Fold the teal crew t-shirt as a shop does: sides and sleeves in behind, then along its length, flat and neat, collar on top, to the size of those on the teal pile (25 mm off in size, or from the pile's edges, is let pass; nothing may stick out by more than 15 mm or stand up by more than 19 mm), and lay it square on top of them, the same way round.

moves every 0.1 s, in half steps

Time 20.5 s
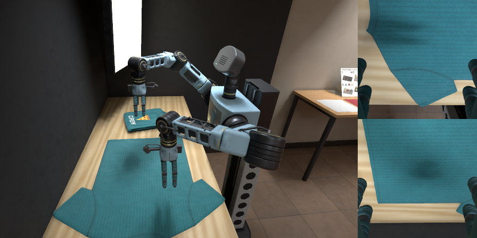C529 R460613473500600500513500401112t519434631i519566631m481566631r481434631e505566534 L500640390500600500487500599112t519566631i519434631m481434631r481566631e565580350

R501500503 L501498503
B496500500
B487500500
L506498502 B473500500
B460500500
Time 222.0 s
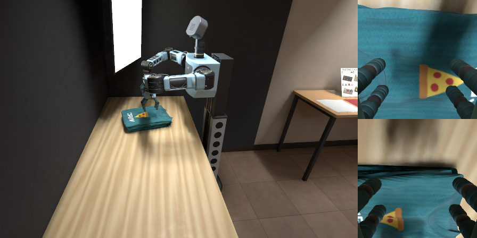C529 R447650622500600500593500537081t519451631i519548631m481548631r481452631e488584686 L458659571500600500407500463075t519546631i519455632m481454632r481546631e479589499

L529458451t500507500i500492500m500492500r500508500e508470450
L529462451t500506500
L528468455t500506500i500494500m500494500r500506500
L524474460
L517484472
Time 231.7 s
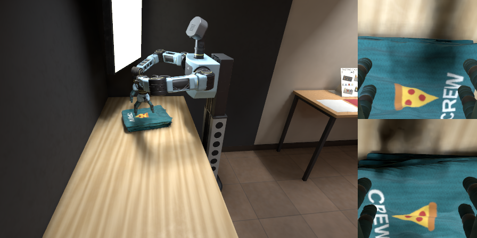C529 R431659606500600500593500537103t519440631i519560632m481560632r481440632e470585670 L449659554500600500407500463103t519560631i519440632m481440632r481560632e482588487

R494530493t500503501i500494501m500495501r500506501 L491528496t500497501i500506501m500506501r500494501
R494528493t500503500i500498500m500498500r500503500 L491528496t500497500i500503500m500503500r500497500
R492528493t500504499i500497499m500497499r500503499 L493526497t500496499i500503499m500503499r500496499
R492528493t500509499i500492499m500492499r500508499 L493526497t500492499i500508499m500508499r500492499
R491530495t500509499i500490499m500491499r500509499 L493526497t500495500i500502500m500503500r500498500
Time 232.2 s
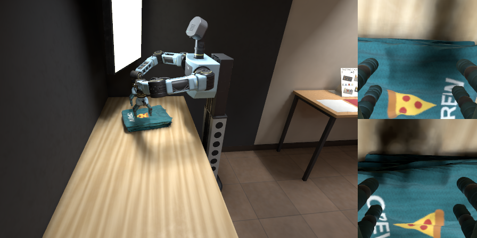C529 R429666604500600500593500537085t519450631i519551631m481552631r481449631e468588667 L447665554500600500407500463086t519551631i519449631m481449631r481551631e482591488

R491528495t500509500i500489500m500489500r500511500 L491528495500498500500t500495501i500509501m500509501r500491501
R488524491498498499500i500496500m500496500r500504500 L487522495t500496500i500504500m500504500r500496500
R481516488t500506500i500491500m500491500r500509500 L483518494t500490499i500510499m500510499r500489499
R477512487t500505500i500496500m500496500r500505500 L479514492t500490499i500509499m500509499r500490499
R475510486t500511500i500490500m500490500r500510500 L478514491t500489500i500511500m500510500r500489500
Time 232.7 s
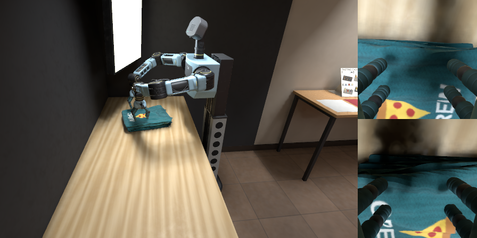C529 R425671603501600499592499538065t519460631i519541631m481541631r481459631e466591663 L443670553501600500407501462065t519540631i519459631m481459631r481540631e481594490

R475510486t500503500i500498500m500498500r500502500 L478514491i500507500m500507500r500494500
R475510486t500507500i500488499m500488499r500511499 L479514492499500502500t500494500i500509500m500509500r500491500
R475510488t500505500i500491500m500491500r500509500e487502473 L479514492t500496500i500504500m500504500r500496500
R475510488t500511500i500488500m500488500r500512500 L479514492t500490500i500510500m500512500r500490500
R475510486t500506500i500495500m500494500r500505500 L479514494t500493500i500506500m500507500r500494500
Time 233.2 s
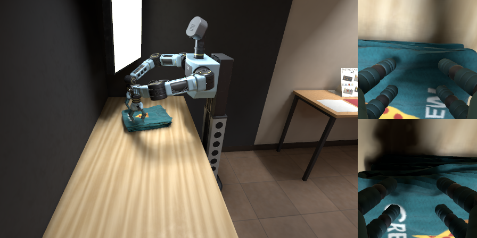C529 R418673600501600499592499538041t519471631i519528631m481529631r481472631e463592658 L437673551500600500407500462043t519529631i519470631m481470631r481530631e481596492

R477512487501500503500t500507499i500490498m500490498r500510498 L481514495t500493499i500511498m500511498r500489498
R485514490t500504500i500495500m500495500r500505500 L486514497t500496500i500505500m500505500r500496500
R493516495t500504500i500496500m500496500 L494516498t500496500i500505500m500504500r500495500
R501518496t500507499i500491498m500490498r500509498 L500518500t500494499i500509498m500509498r500491498e498504510
R503518499t500502500i500499500m500499500r500501500 L502518501t500498500i500502500m500501500r500498500
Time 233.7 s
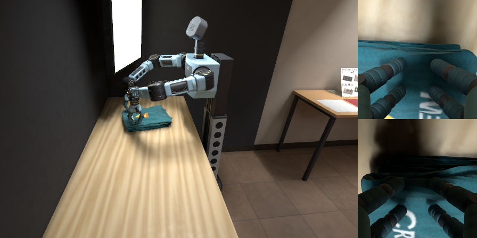C529 R416677598500600500593500538024t519479630i519519630m481519630r481480630e461594654 L435677551500600500407500462025t519521630i519480630m481480630r481520630e481598494

R503518497t500504499i500493498m500493498r500507498 L502518501t500494499i500509498m500509498r500491498
R503518497t500504499i500493498m500494498r500507498 L502520501t500501501i500497501m500497501r500503501
R503518497t500503499i500495499m500496499r500505499 L502518501i500497501
R503516497t500501500i500499500m500499500r500501500 L502518501
R503512499i500502501m500501501r500498501 L502512501
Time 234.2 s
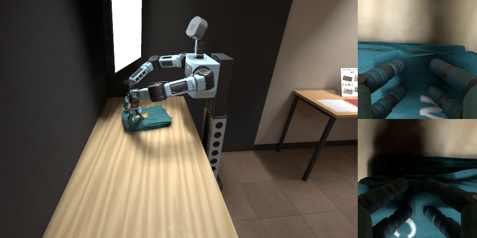C529 R416681598500600500592500538016t519482630i519514629m481515629r481486629e461596652 L435681551500600500407500462026t519521631i519479631m481479631r481521631e481599495

R503506499t500499501m500502501
Rt500499501i500503501m500502501r500497501 L503502499
Ri500502501m500502501r500498501 L503500499t500501500r500502501
R503490499r500498501 L503492499m500498501
R503480499m500502501 L503480499r500502501
R503472499i500501501 L503472499
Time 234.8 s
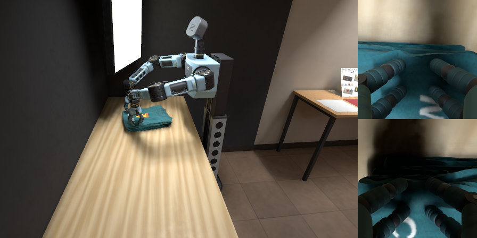C529 R416680598500600500592500538019t519481631i519517630m481517630r481483630e461595653 L435681551500600500407500462027t519522631i519479631m481478631r481522631e481599495

R503470499 L503470499
R503470499 L503470499r500500499
R503472499500502500500 L503468499t500503500i500496500m500497500r500503500
R505478493500510500500t500498500i500502500m500502500r500498500 L508468497
R509486488500520500500t500495500i500505500m500505500r500494500 L515466493t500505500i500494500m500495500r500505500
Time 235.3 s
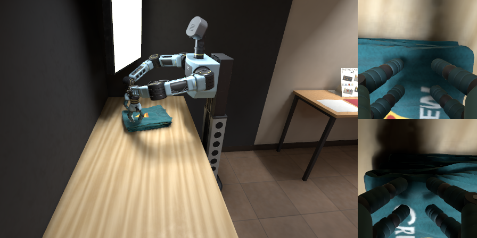C529 R416675598500600500593500536021t519481631i519518631m481518631r481482630e461593654 L435674551500600500407500462032t519524631i519476631m481476632r481524631e481596493

R512492485500526500500t500493500i500508500m500507500r500492500 L521466491t500505500m500496500r500505500
R515494484500526500500m500507500 L521466491t500505500i500495500m500495500r500505500
R515494484500528500500t500495500i500506500m500506500r500494500 L523466491t500505500i500495500m500495500r500505500
R513494483500528500500t500495500i500506500m500506500r500494500 L521466491t500505500i500495500m500495500r500505500
R513494482500528500500 L521466491t500505500i500494500m500494500r500506500e505478481
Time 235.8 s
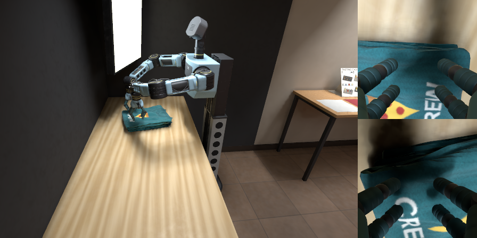C529 R418673594500600500599500517038t519473631i519527631m481527631r481473630e461593653 L439667549500600500407500462046t519531631i519469631m481470632r481531631e482592488

R513494482500528500500t500496500i500505500m500504500r500495500 L521466491t500505500i500495500m500494500r500505500e505476482
R515494482500528500500i500503500m500503500 L523464490t500506500i500494500m500493500r500506500
R515496484500528500500t500496500i500504500m500504500r500496500 L525466490t500505500i500495500r500505500
R513494483500526500500 L523466491t500506500i500493500m500493500r500507500
R513496483500526500500t500496500i500504500m500504500r500496500 L522466493t500505500i500494500r500506500
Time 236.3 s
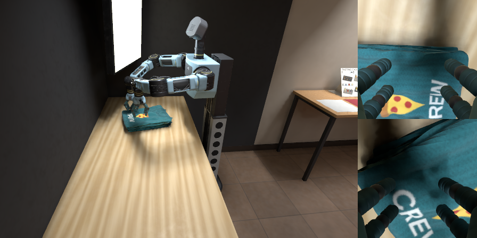C529 R421672591500600500600500495049t519467631i519532631m481532631r481468630e460593652 L444659548500600500407499462061t519539631i519462631m481461632r481538631e483588484

R513494483500528500500 L521466491t500506500i500493500m500493500r500507500
R514496486500528500500t500497500i500504500m500504500r500496500e495494490 L521466491t500505500i500494500m500494500r500506500
R514494486500528500500 L523466491t500506500i500493500m500493500r500507500
R512494485500526500500 L520468493
R509494488500518500500 L515476495i500497500
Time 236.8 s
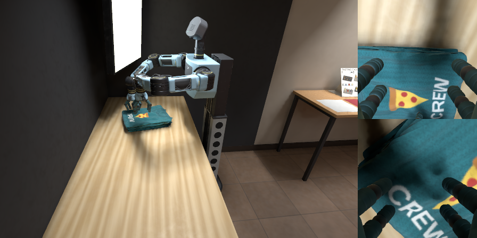C529 R423671587500600500597500475056t519464631i519536631m481536631r481464630e460592651 L448652546500600500407499462078t519548631i519453631m481453632r481547631e485584480

R507498494 L508488497
hold
hold
hold
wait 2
R501498496499506502500t500498500i500502500m500502500r500498500
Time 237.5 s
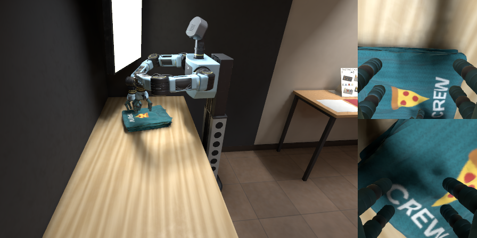C529 R424671587500600500596500471057t519464631i519536631m481536631r481463630e460592650 L448650545500600500407500462080t519548631i519452631m481451632r481549631e485584479

R502498494497512501500t500497500i500503500m500503500r500497500
R504498491497518503500
R502498490496522505500t500496500i500504500m500504500r500496500
R501498487496526505500
R501500485494528504500t500496500i500504500m500504500r500496500
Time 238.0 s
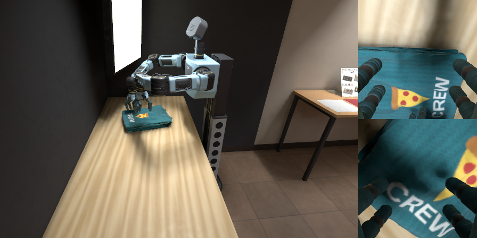C529 R424671585497600498591502458065t519459631i519540631m481540631r481460630e460592650 L448650545500600500407500462080t519548631i519452631m481451632r481549631e485584479

R500500483494530504500
R500500483493530506500t500496500i500504500m500504500r500496500
R496500481493532506500
R497500480493534506500t500496500i500505500m500505500r500495500
R493500478493536506500
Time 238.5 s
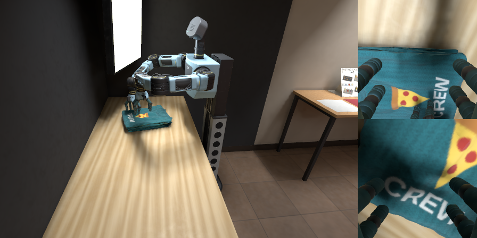C529 R423672581493600494578502438074t519454631i519545631m481545631r481455630e459593649 L448650545500600500407500462080t519548631i519452631m481451632r481549631e485584479

R494502476493536506500t500496500i500505500m500505500r500495500
R492502476493536506500
R490502475493536506500t500496500i500505500m500505500r500495500
R488500474493538506500
R487502473493538506500t500495500i500505500m500505500r500495500
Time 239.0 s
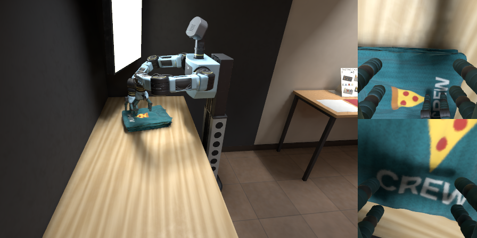C529 R420672576487599492558502418086t519449631i519551631m481551631r481449631e459594646 L448650545500600500407500462080t519548631i519452631m481451632r481549631e485584479

R485502473493536506500i500503500
R482502474493532506500t500495500i500505500m500505500r500496500
R478502473495524507500t500496500i500505500m500505500r500496500
R472504472499514504500t500495500i500505500m500505500r500495500
R459504472499506502500t500495500i500505500m500505500r500494500
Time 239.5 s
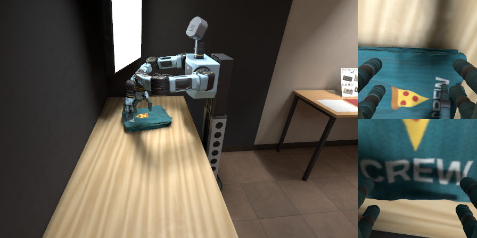C529 R415673570481598492538500408099t519442631i519557631m481557631r481443631e457596640 L448650545500600500407500462080t519548631i519452631m481451632r481549631e485584479

R451506471t500495500i500505500m500505500r500495500
R445506471t500495500i500505500m500505500r500495500
R444506472499500502500t500496500i500505500m500505500r500495500
R445506475t500497500i500504500m500504500r500496500
R453504478t500498500
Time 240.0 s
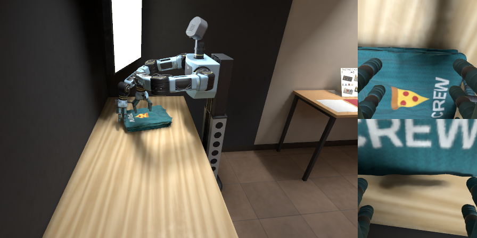C529 R403675563481598493537500407112t519435631i519565631m481565631r481435631e457599627 L448650545500600500407500462080t519548631i519452631m481451632r481549631e485584479

R472502485
R488500493
hold
hold
hold
hold
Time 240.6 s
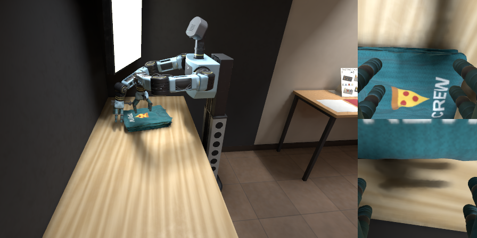C529 R399675561481598492537500407112t519434631i519566631m481566631r481434631e457600622 L448650545500600500407500462080t519548631i519452631m481451632r481549631e485584479

hold
R503500503
hold
hold
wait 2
R508508490
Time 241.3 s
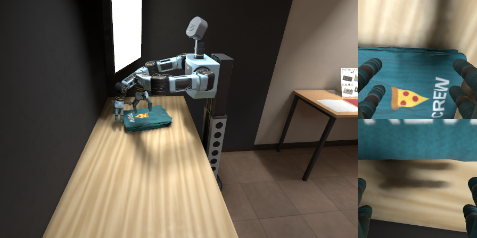C529 R399675561481598492537500407112t519434631i519566631m481566631r481434631e457600622 L448650545500600500407500462080t519548631i519452631m481451632r481549631e485584479

R512518479
R517526472
R518526470
R518526470
R517524472
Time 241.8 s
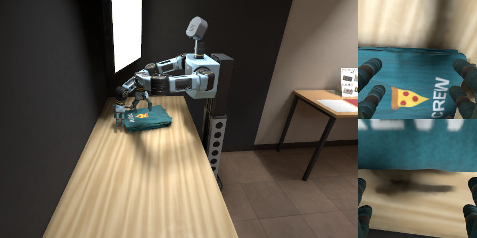C529 R402681555481598492537500407112t519434631i519566631m481566631r481434631e459603617 L448650545500600500407500462080t519548631i519452631m481451632r481549631e485584479

R517518483
R519508494
R520502503
R519498507
R518498509
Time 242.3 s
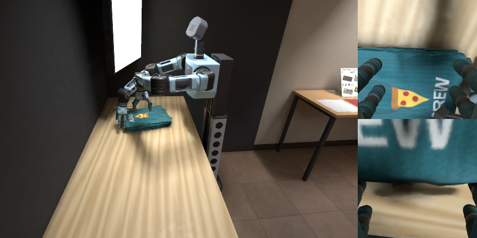C529 R406683554481598492537500407112t519434631i519566631m481566631r481434631e459604617 L448650545500600500407500462080t519548631i519452631m481451632r481549631e485584479

R519498507
R519498507
R519498507e498492512
R518498509
R516498508
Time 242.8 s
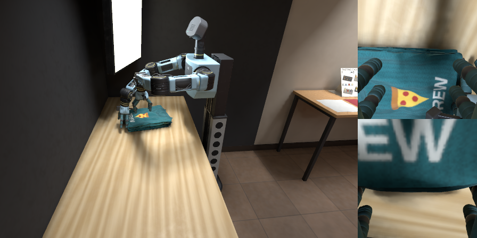C529 R409683556480598492537500407112t519434631i519566631m481566631r481434631e458602621 L448650545500600500407500462080t519548631i519452631m481451632r481549631e485583479

R502500501
R485498494
R473498487
R469498491
R470498510
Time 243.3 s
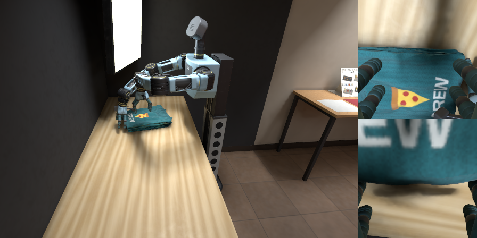C529 R405683554481598492537500407112t519434631i519566631m481566631r481434631e459603617 L448650545500600500407500462080t519548631i519452631m481451632r481549631e485583479

R472498534
R472498551
R475498555
R489500541
R504500523
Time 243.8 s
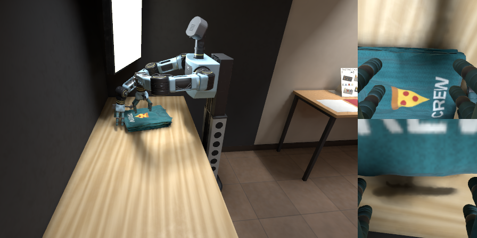C529 R400683564481598492538500407112t519434631i519566631m481566631r481434631e458603622 L448650545500600500407500462080t519548631i519452631m481451632r481549631e485583479

R515498510
R519498507
R519498507
R518498509
R519498507
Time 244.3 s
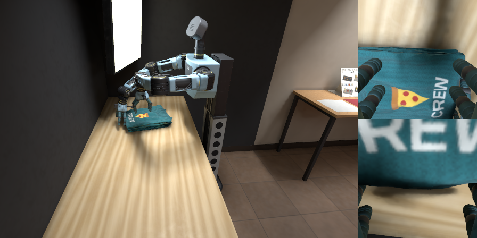C529 R403683565480598492537500407112t519434631i519566631m481566631r481434631e458602626 L448650545500600500407500462080t519548631i519452631m481451632r481549631e485583479

R519498507
R519498507
R517498506
R502498501
R485500494
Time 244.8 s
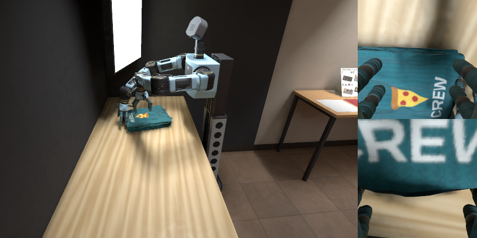C529 R405683566481598492537500407112t519434631i519566631m481566631r481434631e458602629 L448650545500600500407500462080t519548631i519452631m481451632r481549631e485583479

R473500487
R469498491
R470498510
R472498534
R472498551
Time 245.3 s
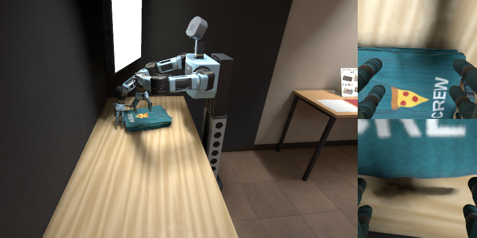C529 R398683568481598492537500407112t519434631i519566631m481566631r481434631e458603625 L448650545500600500407500462080t519548631i519452631m481451632r481549631e485583479

R475498555
R490498539
R504498523
R515498510
R519498507
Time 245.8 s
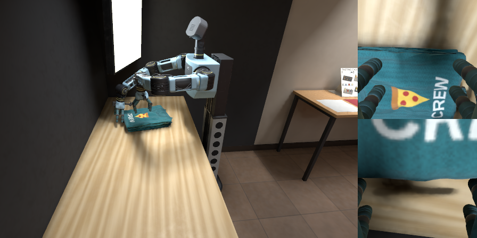C529 R397683575481598492537500407112t519434631i519566631m481566631r481434631e458603630 L448650545500600500407500462080t519548631i519452631m481451632r481549631e485583479

R519498507
R519498507
R519498507
R519498507
R519498507
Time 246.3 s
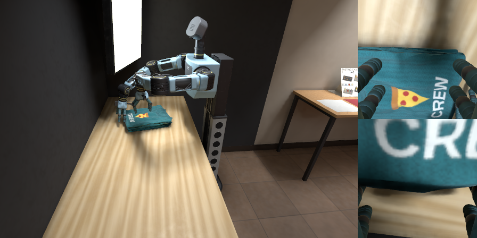C529 R400683576480598492537500407112t519434631i519566631m481566631r481434631e458602635 L448650545500600500407500462080t519548631i519452631m481451632r481549631e485583479

R516498504
R502500501
R486500492
R473498487
R472496485
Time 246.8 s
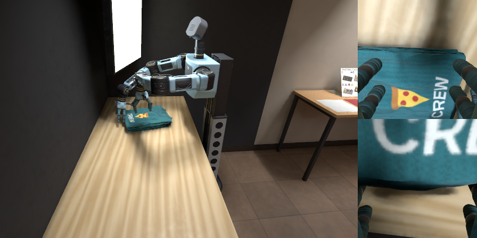C529 R398683575481598492537500407112t519434631i519566631m481566631r481434631e458602633 L448650545500600500407500462080t519548631i519452631m481451632r481549631e485583479

R483484478
R496470471
R504458467
R508458469
R509470478
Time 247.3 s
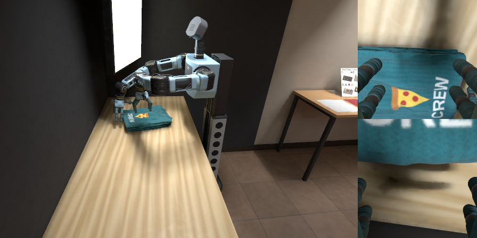C529 R397677569481598492537500407112t519434631i519566631m481566631r481434631e457600628 L448650545500600500407500462080t519548631i519452631m481451632r481549631e485583479

hold
R503494497
hold
hold
R515496506 L509498499t500501500i500499500r500501500
R530492511 L515498499t500502500i500497500m500498500r500502500
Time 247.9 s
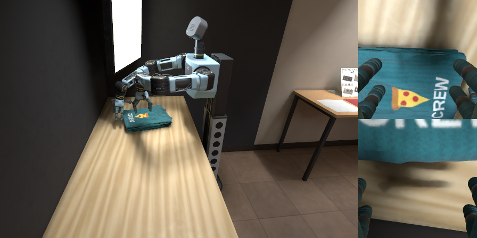C529 R398675568481598492537500407112t519434631i519566631m481566631r481434631e457599628 L449650545500600500407500462081t519549631i519452631m481451632r481549631e485583479

R544488519 L522498500t500502500
R552488522e499482547 L523500500t500503500i500497500m500497500r500503500
R559490525499500497500 L528500500
R564492524500500496500 L529500498t500503500i500497500m500496500r500504500
R570494524503500493500 L530498499
